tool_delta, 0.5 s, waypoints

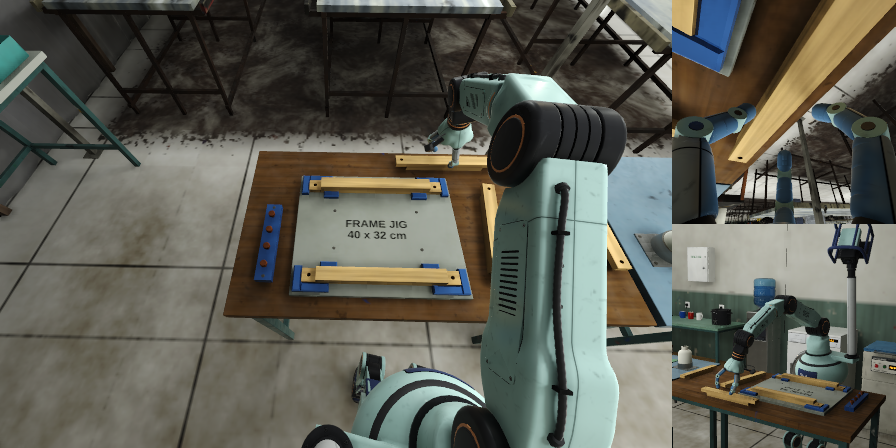R 358 613 599, 23 95 20, -3 -20 98, 69, tips 0 -43 147, 37 21 146, -36 22 146. Base. Camera 669, 0 87 48, 100 0 0

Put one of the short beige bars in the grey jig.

R510493534500500500482t500512500i490494500m510494500 B500500500
